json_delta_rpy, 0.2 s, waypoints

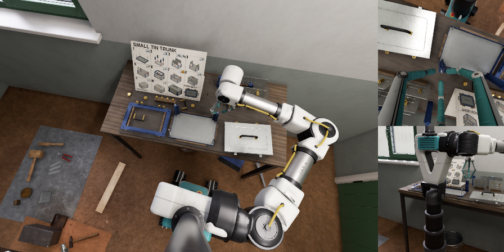R 509 -13 152, 1 2 -100, 12 99 2, 32, tips 0 -22 200, 19 11 199, -19 11 199. Base. Camera 43 10 1050, 34 11 -93, 29 -96 0

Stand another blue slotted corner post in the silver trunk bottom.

{"arm": {"position": {"x": 38.7, "y": 6.8, "z": 20.9}, "rotation": {"roll": -0.2, "pitch": -0.6, "yaw": -10.0}, "thumb": {"thumb_x": 0.0, "thumb_y": -0.1, "thumb_z": 0.0}, "index": {"index_x": 0.2, "index_y": 0.7, "index_z": -0.1}, "middle": {"middle_x": -0.2, "middle_y": 0.6, "middle_z": 0.0}}, "base": {"forward": -0.1, "left": 0.0, "turn_left": 0.0}}
